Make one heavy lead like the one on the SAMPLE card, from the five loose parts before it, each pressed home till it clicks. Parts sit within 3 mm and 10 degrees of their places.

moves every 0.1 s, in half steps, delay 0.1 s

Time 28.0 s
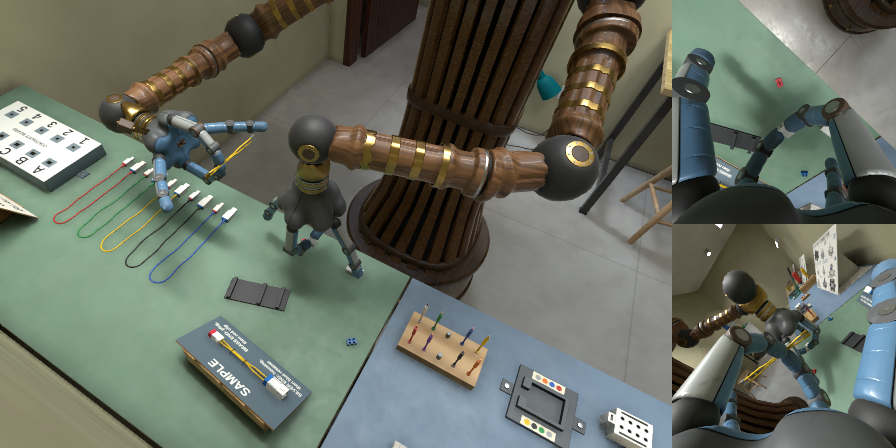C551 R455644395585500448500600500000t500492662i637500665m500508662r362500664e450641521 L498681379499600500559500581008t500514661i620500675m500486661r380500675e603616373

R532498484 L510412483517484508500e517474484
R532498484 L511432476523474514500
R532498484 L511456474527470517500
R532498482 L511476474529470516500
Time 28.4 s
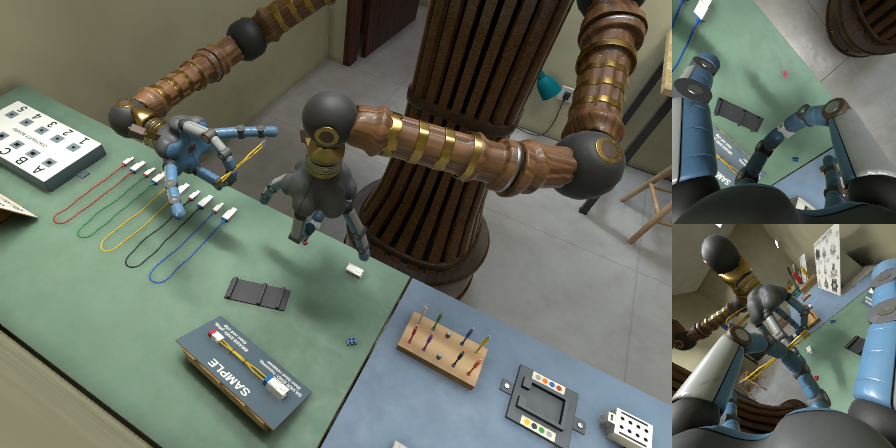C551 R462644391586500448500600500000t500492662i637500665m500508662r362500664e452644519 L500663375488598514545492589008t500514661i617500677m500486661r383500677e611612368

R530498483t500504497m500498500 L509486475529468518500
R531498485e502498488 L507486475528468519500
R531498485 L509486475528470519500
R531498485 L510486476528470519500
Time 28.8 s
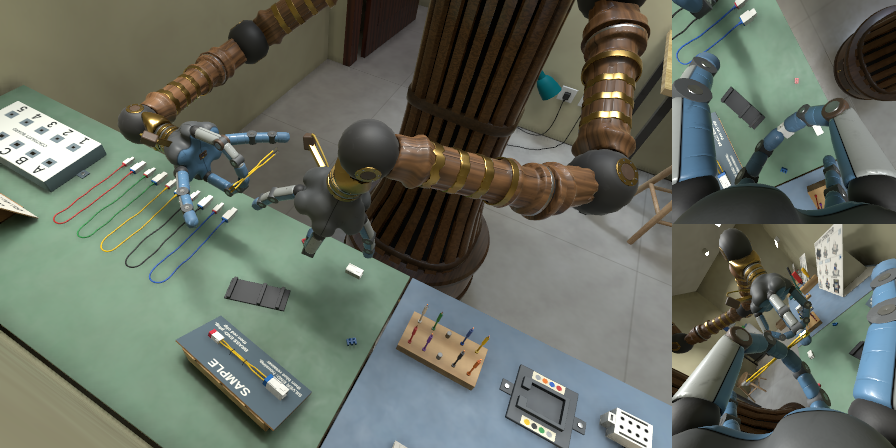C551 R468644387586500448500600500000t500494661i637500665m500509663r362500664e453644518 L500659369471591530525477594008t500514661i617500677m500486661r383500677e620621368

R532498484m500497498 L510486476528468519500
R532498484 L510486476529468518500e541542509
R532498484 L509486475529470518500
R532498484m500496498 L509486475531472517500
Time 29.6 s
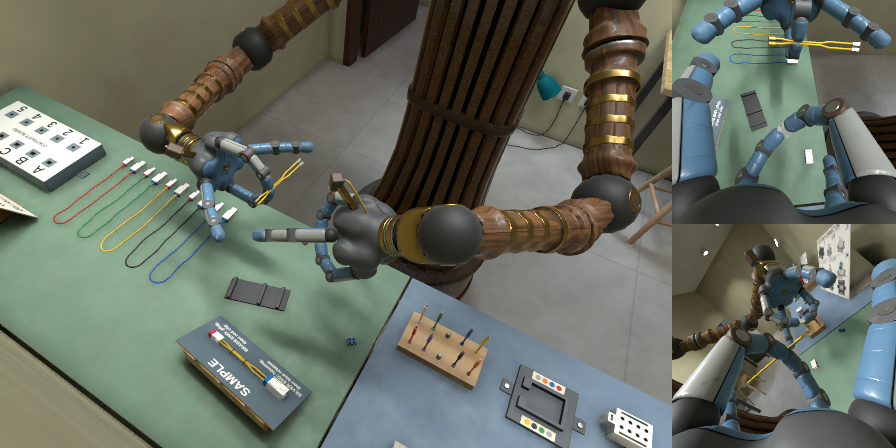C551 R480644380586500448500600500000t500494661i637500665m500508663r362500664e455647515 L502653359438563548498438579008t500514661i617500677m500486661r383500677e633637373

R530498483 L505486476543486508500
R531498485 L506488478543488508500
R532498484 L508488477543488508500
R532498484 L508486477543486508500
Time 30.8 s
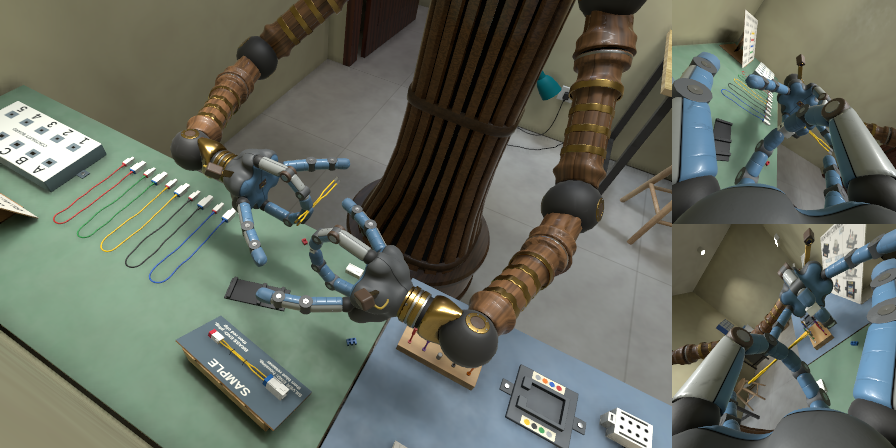C551 R499644368586500448500600500000t500495661i637500665m500508663r362500664e459650508 L498644349418501557500400501008t500514661i617500677m500486661r383500677e629651384

R508498499e496492491 L482498514
Re494492492
L503498501
hold
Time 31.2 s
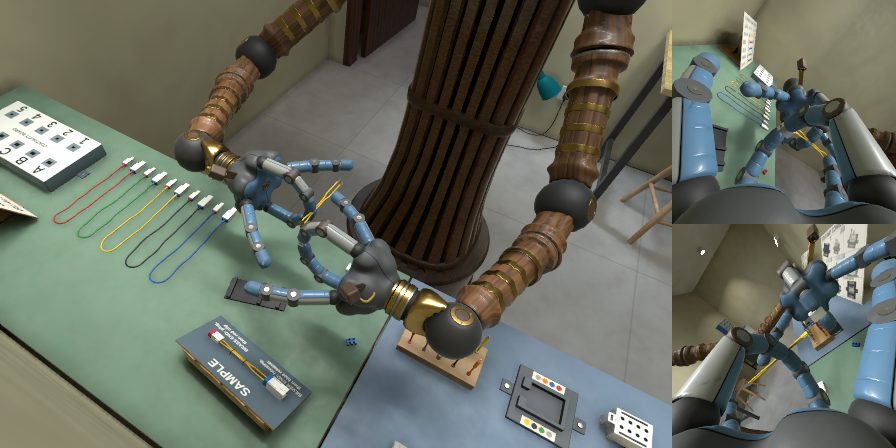C551 R500644368586500448500600500000t500494661i637500665m500508663r362500664e458649507 L494644351417499556500400499008t500514661i617500677m500486661r383500677e627653385

hold
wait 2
R501500502
hold
hold
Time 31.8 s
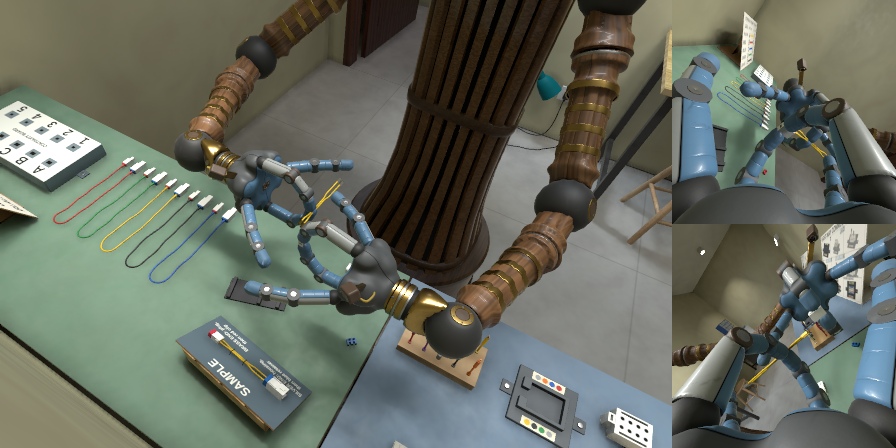C551 R500644368585500448500600500000t500494661i637500665m500508663r362500664e458649508 L494644351417499556500400499008t500514661i617500677m500486661r383500677e627653385

hold
Li499500500m500520484r494500496
Lr492500495
Lr492500495
Lr491500494
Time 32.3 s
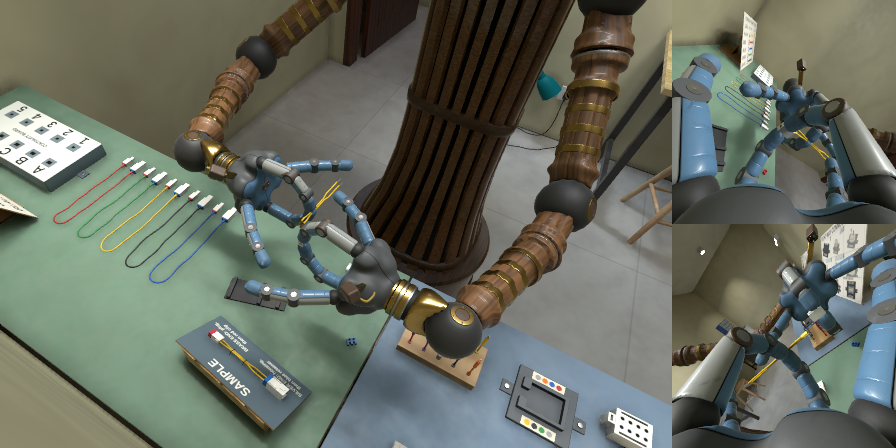C551 R500644368585500448500600500000t500494661i637500665m500508663r362500664e458649508 L494644351417499556500400499008t500514661i615500677m500486661r378500673e627653385

Lr491500494
Lr490500493
Lr490500493
Lr491500493
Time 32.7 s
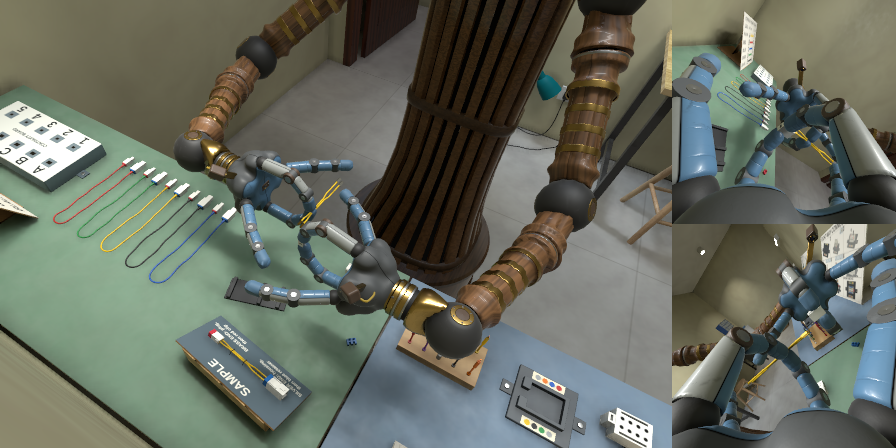C551 R500644368585500448500600500000t500494661i637500665m500508663r362500664e458649508 L494644351417499556500400499008t500514661i616500677m500486661r365500665e627653385

hold
hold
R490500507499498507500 L514498496
R478502509495496513500 L528498488
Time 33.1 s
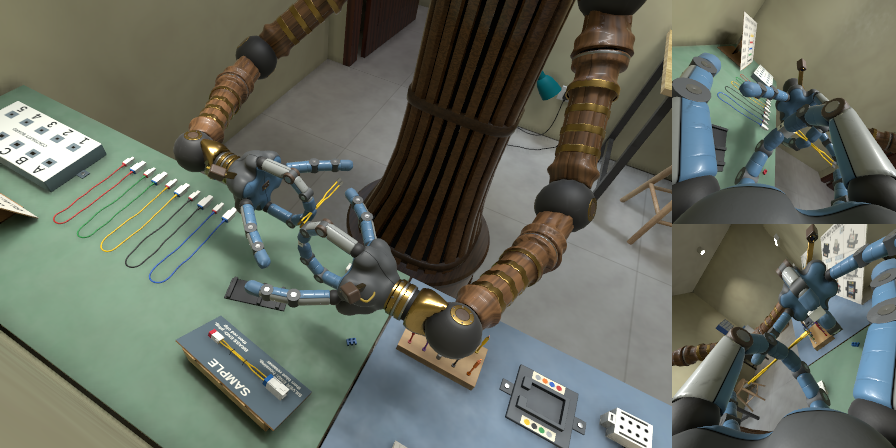C551 R499644368586500448499600500000t500494661i637500665m500508663r362500664e458649508 L494644351417499556500400499008t500514661i616500677m500486661r360500661e627653385

R478506505491494525500 L543498479
R486512497488492538500 L554498475
R490512491484490544500 L560498472e525490487
R491514489484488544500 L558498473
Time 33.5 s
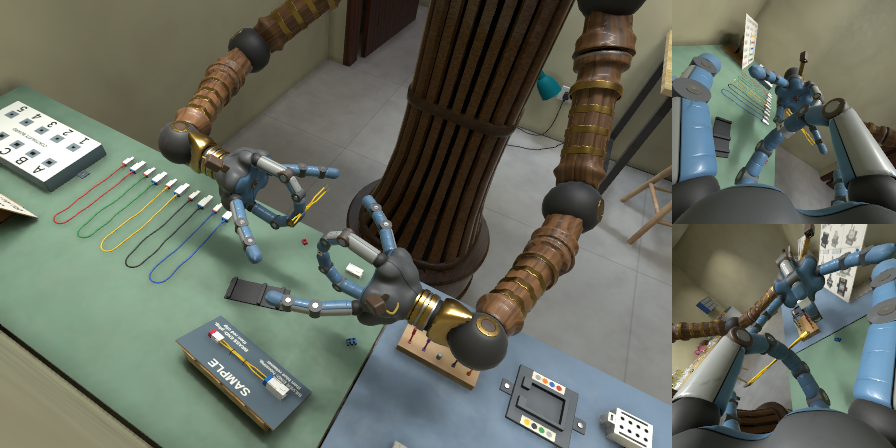C551 R494647368586515452478597491000t500494661i637500665m500508663r362500664e455643506 L504644346417499556500400499008t500514661i616500677m500486661r360500661e631653385

R492514491484490544500 L557498471
R492514491484490544500 L558498473
R492512491486490543500e481454480 L553498477
R492512491486490543500e482456484 L547498478
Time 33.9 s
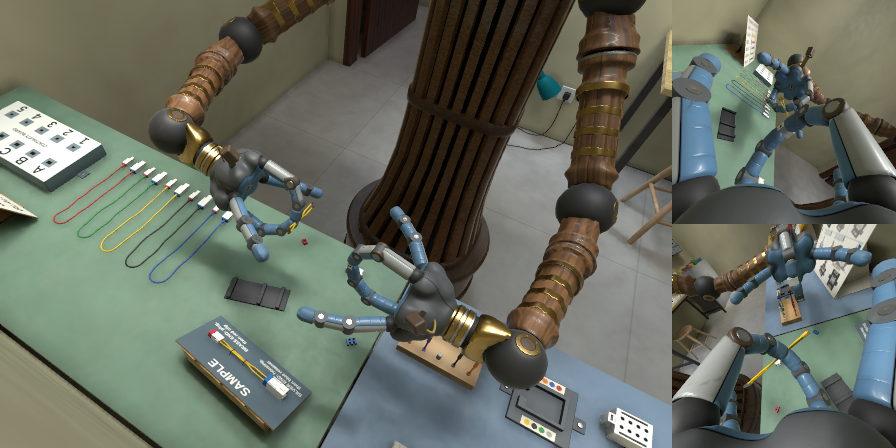C551 R492652366581539456447581475000t500494661i637500665m500508663r362500664e449632500 L517644339417499556500400499008t500514661i616500677m500486661r360500661e639653383

R492514492484490544500e486460487 L536498482
R492514492483490542500e487464490 L526498489
R491512493483492542500 L514498496
R492514492486490543500
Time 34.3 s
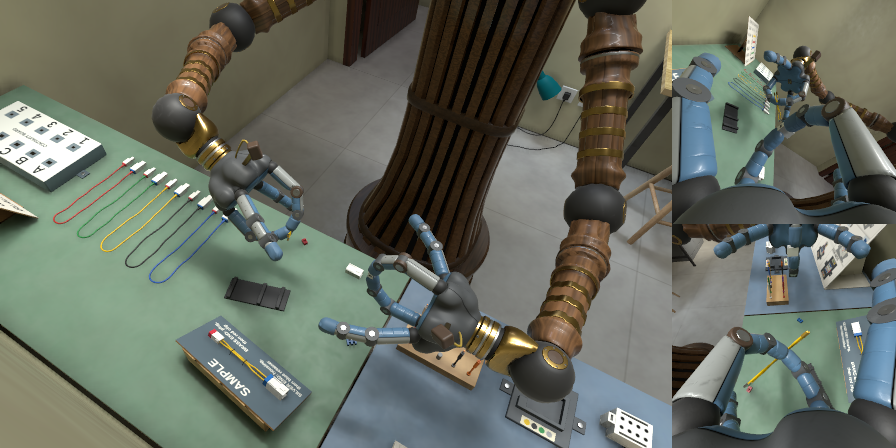C551 R489656364568558455427556461000t500494661i637500665m500508663r362500664e446624500 L523644336417499556500400499008t500514661i616500677m500486661r360500661e641652382

R492514491486486543500
R492516491489482541500
R492516491493478540500
R493514488498474540500e500446450
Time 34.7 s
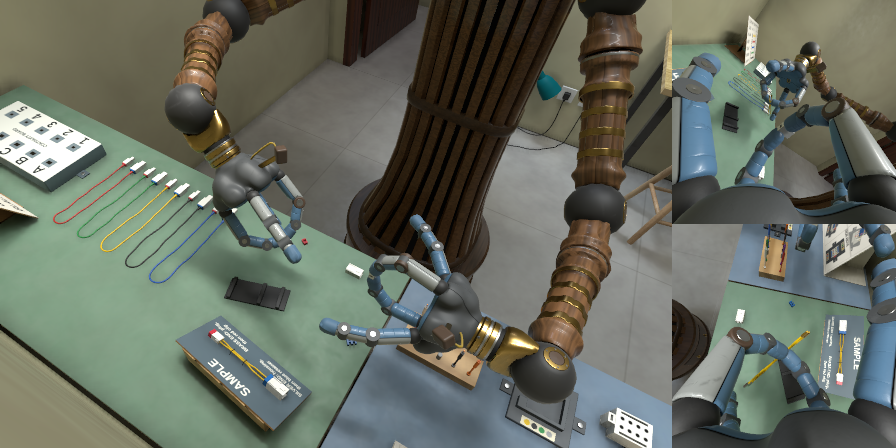C551 R486660361554573458420527446000t500494661i637500665m500508663r362500664e445617495 L523644336417499556500400499008t500514661i616500677m500486661r360500661e641652382

R493514490503472538500
R492512491504470535500
R492516491504470535500
R492514491502470536500
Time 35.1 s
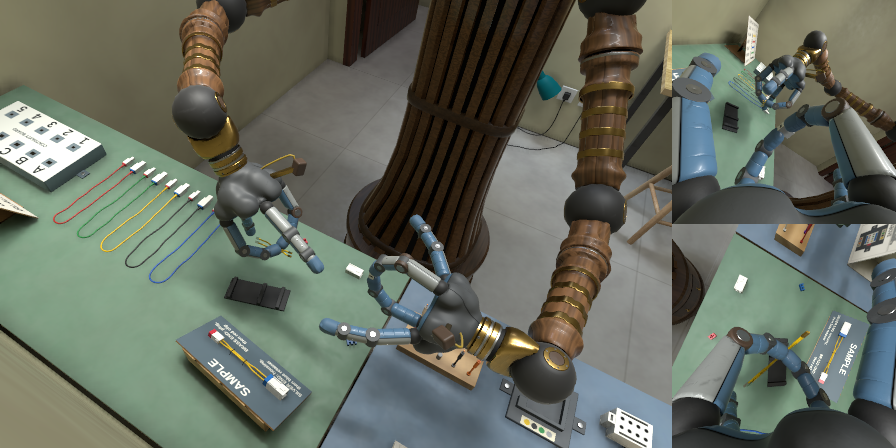C551 R484665359540587470430508429000t500494661i637500665m500508663r362500664e446606485 L523644336417499556500400499008t500514661i616500677m500486661r360500661e641652382

R493514490502470536500
R493514490502470536500e520458446
R493514490504470535500e522458449
R492516491503470538500e523466453
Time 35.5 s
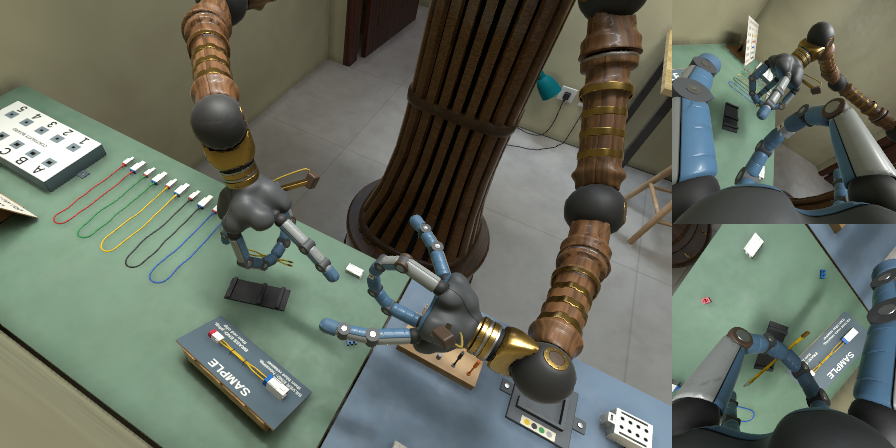C551 R481668357524595478446494416000t500494661i637500665m500508663r362500664e448599477 L523644336417499556500400499008t500514661i616500677m500486661r360500661e641652382

R494518492502470536500e524472455
R494520492504472535500
R492540492511474530500
R494562492516476522500
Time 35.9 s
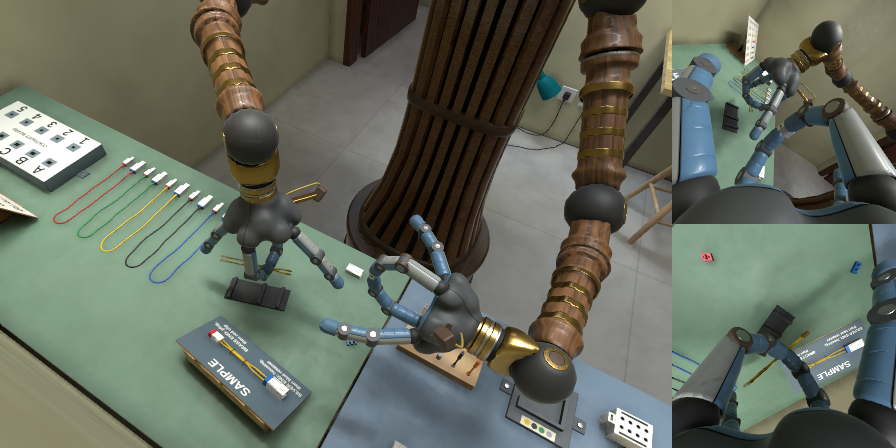C551 R479673355503599484469486406000t500494661i637500665m500508663r362500664e453592469 L523644336417499556500400499008t500514661i616500677m500486661r360500661e641652382

R498570494517484510500
R500566500516494502500e543530453
R501552502512500497500
R501536502509502496500
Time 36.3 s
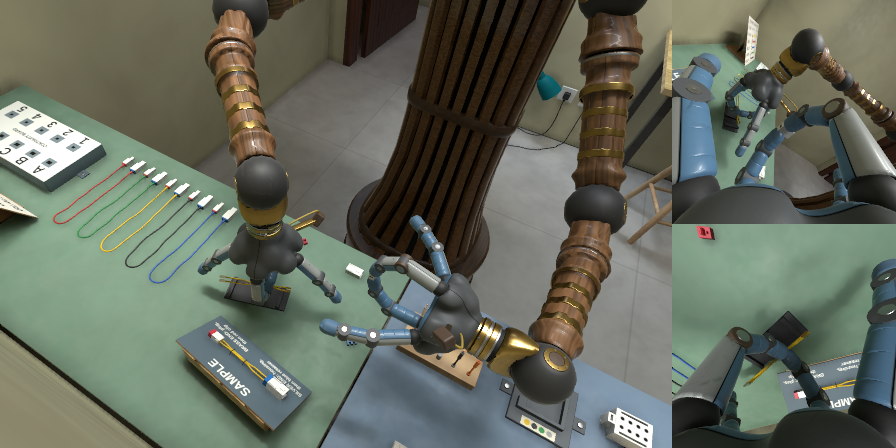C551 R478688354498600497480497402000t500494661i637500665m500508663r362500664e461597458 L523644336417499556500400499008t500514661i616500677m500486661r360500661e641652382

R501524502
R501516502 L502498504
R499510503
R500508504
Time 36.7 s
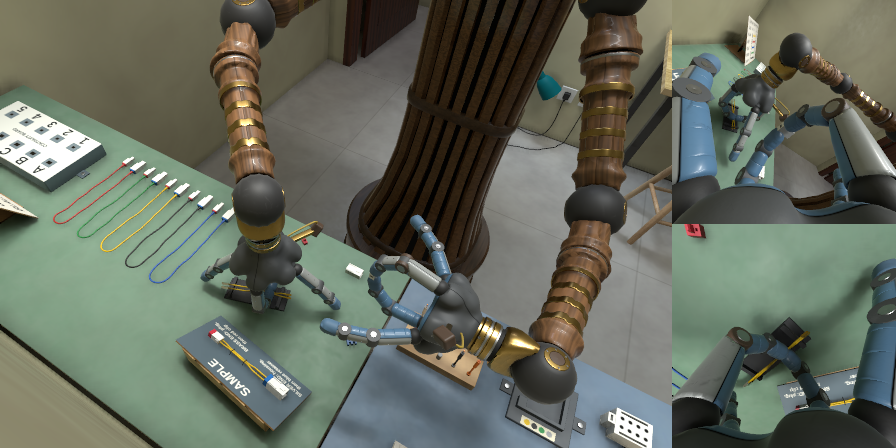C551 R478694354500600500479500402000t500494661i637500665m500508663r362500664e465601455 L523644336417499556500400499008t500514661i616500677m500486661r360500661e641652382

R502506504
R501502502
hold
hold
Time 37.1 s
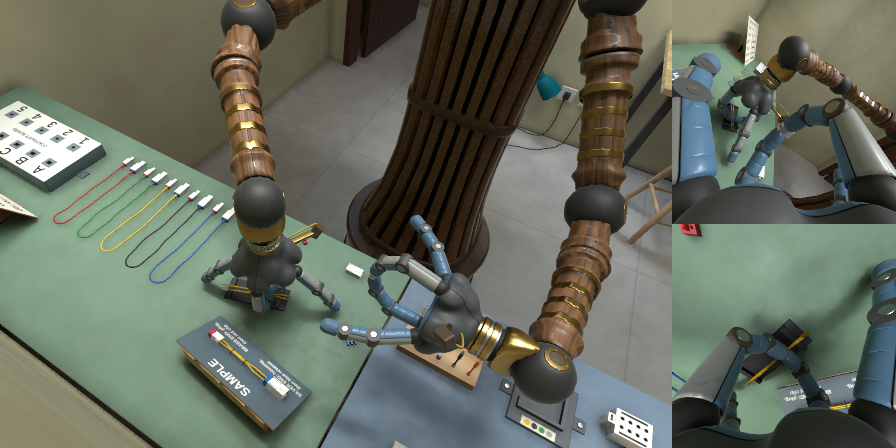C551 R478695354500600500479500402000t500494661i637500665m500508663r362500664e465601455 L523644336417499556500400499008t500514661i616500677m500486661r360500661e641652382

hold
hold
hold
R499498503 L498498505
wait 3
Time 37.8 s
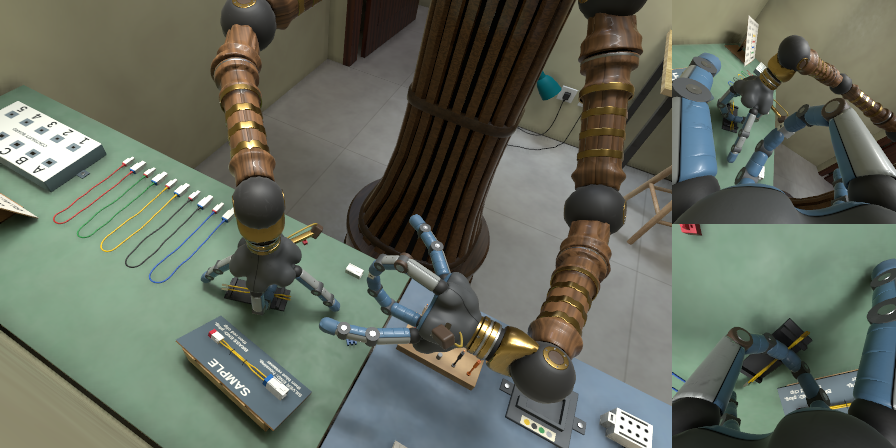C551 R478695354500600500479500402000t500494661i637500665m500508663r362500664e465601456 L523644336417499556500400499008t500514661i616500677m500486661r360500661e641652382

Rm500498499
Rt500501500m500499500
Rt500499500m500501500
Rt500498500m500502500
Rt500497500m500503500
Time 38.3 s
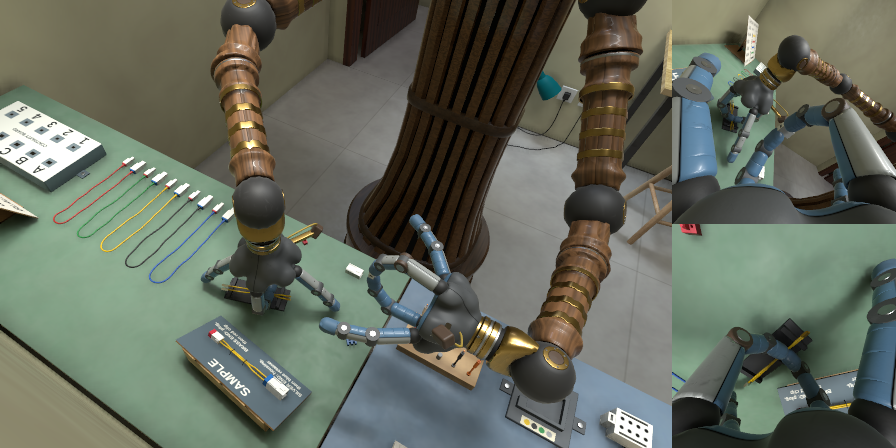C551 R478695354500600500479500402000t500493662i637500665m500508663r362500664e465601456 L523644336417499556500400499008t500514661i616500677m500486661r360500661e641652382

Rt500496500m500504500
Rt500491500i504500497m500510499r497500497
Rt500489501i506500495m500514499r494500496
Rt500491501i507500494r494500495
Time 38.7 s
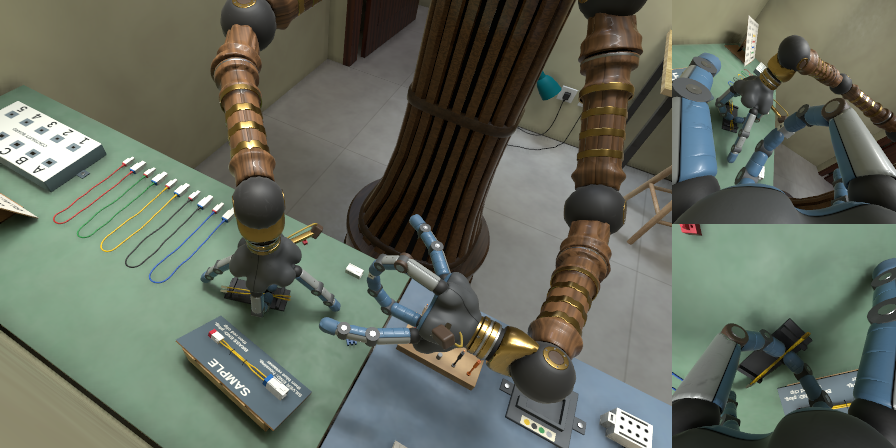C551 R478695354500600500479500402014t500484662i640500663m500517662r360500662e465601456 L523644336417499556500400499008t500514661i616500677m500486661r360500661e641652382

Ri505500496m500504501r495500496
Ri504500497
Rr498500498
Rm500498500
Rm500499500
R500500504
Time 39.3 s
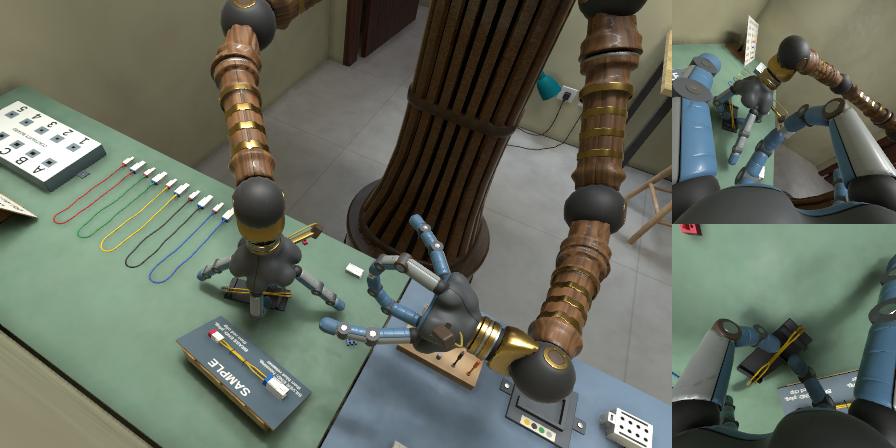C551 R478695354500600500479500402022t500479663i646500657m500521663r355500658e465601456 L523644336417499556500400499008t500514661i616500677m500486661r360500661e641652382

hold
R501502502
hold
R501500502
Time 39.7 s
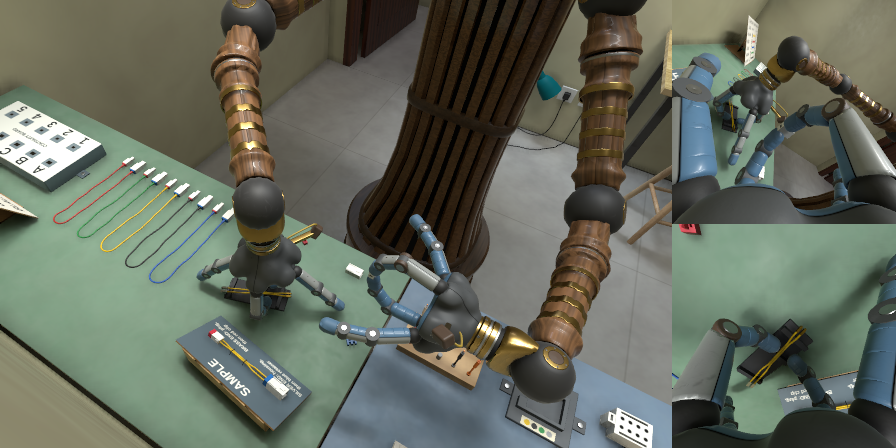C551 R478695354500600500479500402022t500479663i646500658m500521663r354500657e465602456 L523644336417499556500400499008t500514661i616500677m500486661r360500661e641652382

hold
R500500504
hold
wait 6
R501498502500492500500
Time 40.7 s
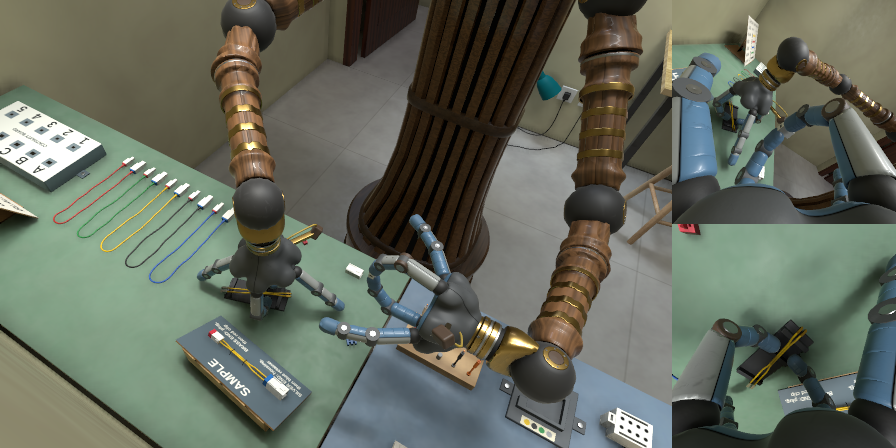C551 R478696354500600500479500402022t500479663i646500658m500521663r354500657e465602456 L523644336417499556500400499008t500514661i616500677m500486661r360500661e641652382

R501498502500482500500
R502498504500480500500
R500498504500484500500
Re508498492
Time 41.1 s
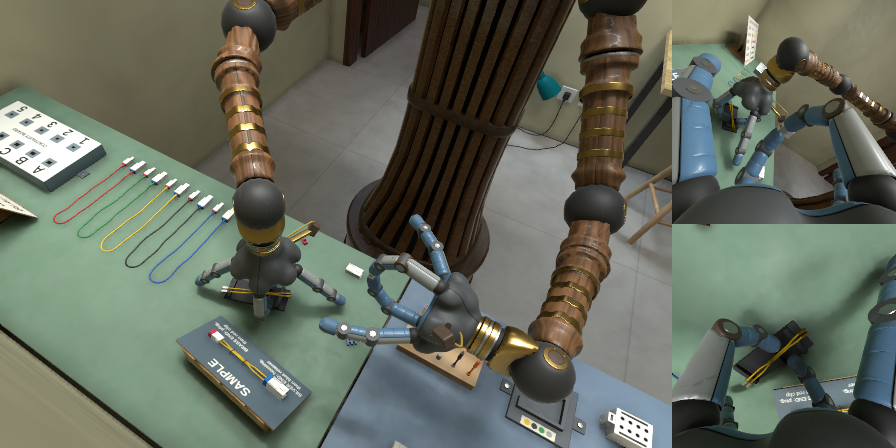C551 R478696354500600500489500401022t500479663i646500658m500521663r354500657e465602456 L523644336417499556500400499008t500514661i616500677m500486661r360500661e641652382

hold
R501498502
hold
hold
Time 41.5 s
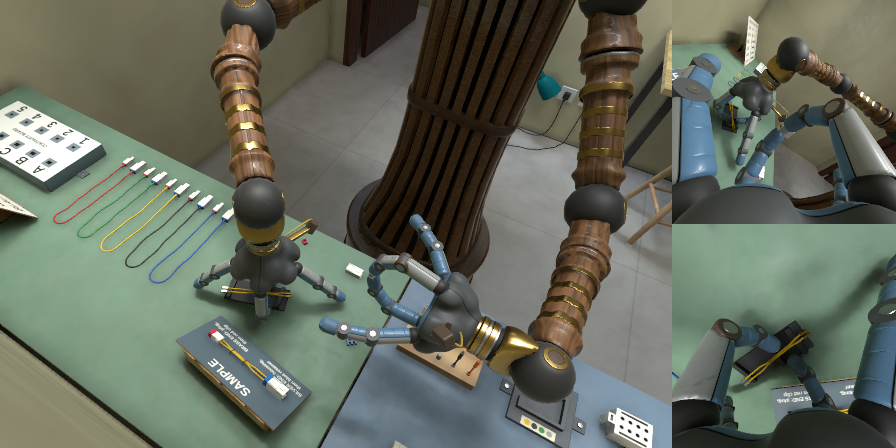C551 R478696354500600500492500400022t500479663i646500658m500521663r354500657e465601456 L523644336417499556500400499008t500514661i616500677m500486661r360500661e641652383

hold
Rt500505500m500495500
hold
Rt500505500m500495500
Rt500505500m500495499
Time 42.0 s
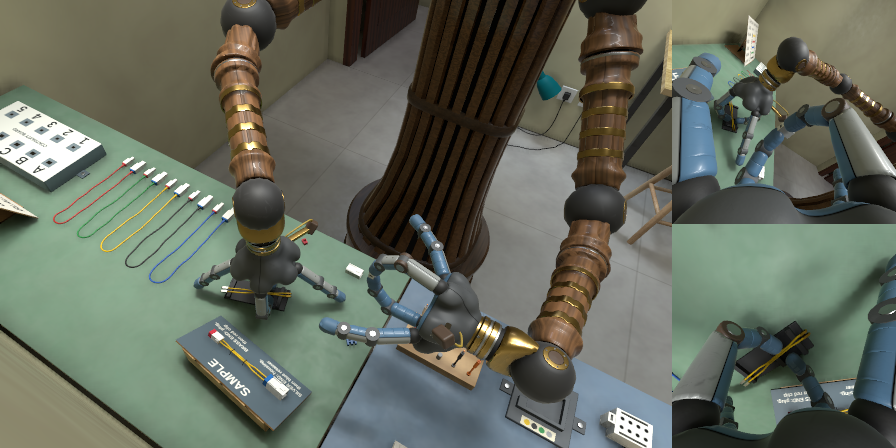C551 R478696354500600500492500400014t500484663i646500658m500517663r354500657e465601456 L523644336417499556500400499008t500514661i616500677m500486661r360500661e641652383

Rt500505501m500495500
Rt500505500m500495500
Rt500505500m500495500
Rt500505500m500495500
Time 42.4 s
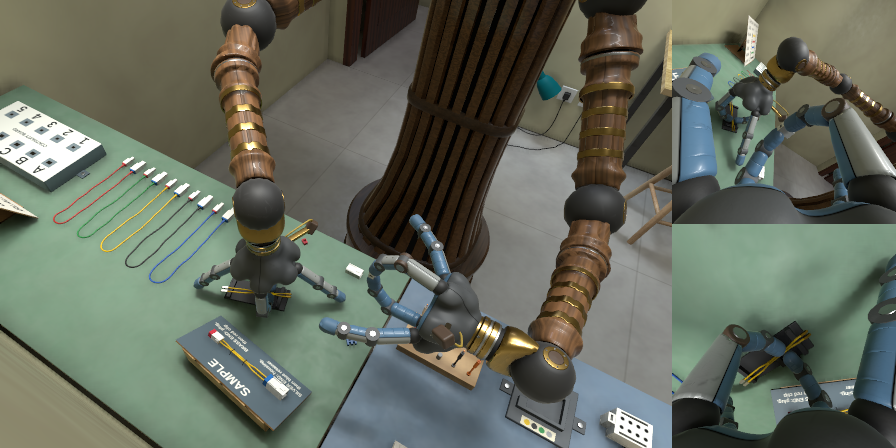C551 R478696354500600500492500400001t500491663i646500658m500511663r354500657e465601456 L523644336417499556500400499008t500514661i616500677m500486661r360500661e641652383

Rt500500499m500499499
Rt500502497i498500501m500495496r502500502
Ri496500504m500495495r505500504
Rt500503498i494500505m500495496r506500505
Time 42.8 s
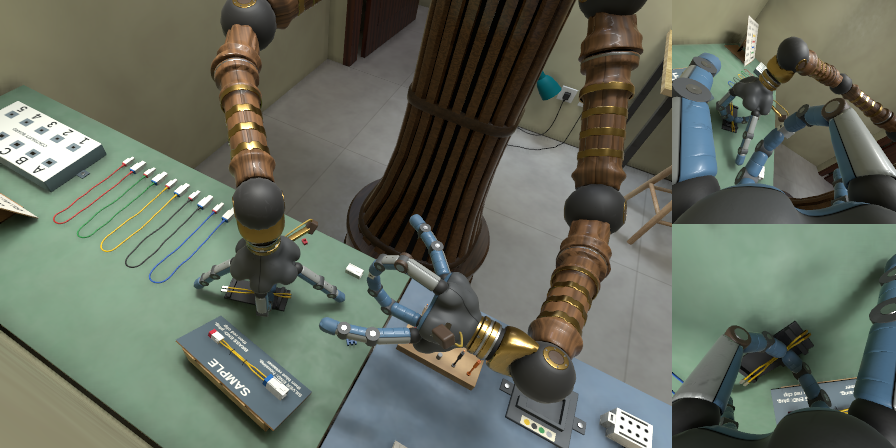C551 R478696354500600500492500400000t500491662i644500659m500509662r356500659e465601456 L523644336417499556500400499008t500514661i616500677m500486661r360500661e641652383

Ri492500506m500496497r507500505
R501494502m500495497r506500505
R501482502t500504498i493500505r506500505
R502468504t500504497i492500505m500494496r506500504
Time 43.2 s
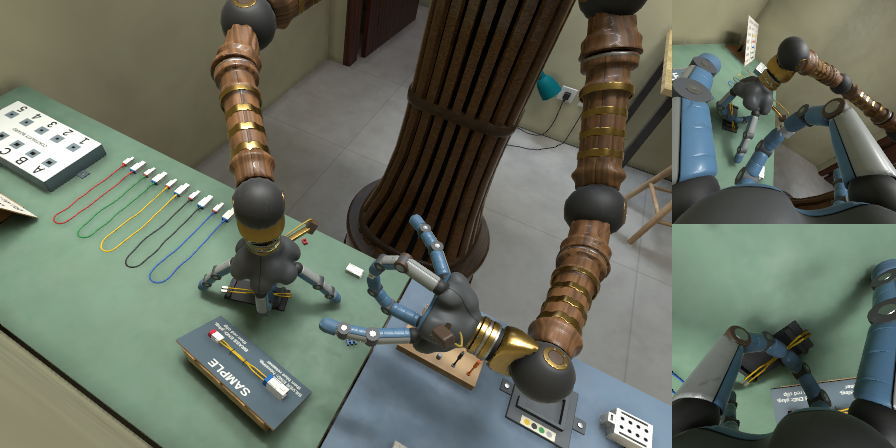C551 R478694354500600500492500400000t500492662i635500666m500509662r364500665e464601456 L523644336417499556500400499008t500514661i616500677m500486661r360500661e641652383

R502454504t500505497i492500505m500493495r508500505
R501442502t500505496i492500505m500492494r508500505
R499428503t500506495i492500504m500491493r508500505e498464494
R502418504500506496500i492500504m500490493r508500505e494460502
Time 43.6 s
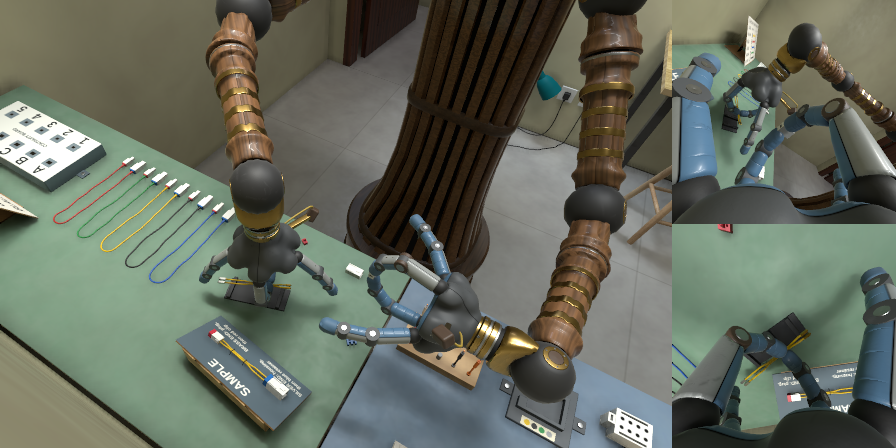C551 R478682354499600500492500400000t500492663i625500672m500509663r373500671e462594457 L523644336417499556500400499008t500514661i616500677m500486661r360500661e641652383

R504410505499514487500i492500504r509500505e491466508
R508422509500524478500e489482509 L500498504
R509448511501532471500i496500503r506500503 L496498506
R511470511499534468500 L493498505
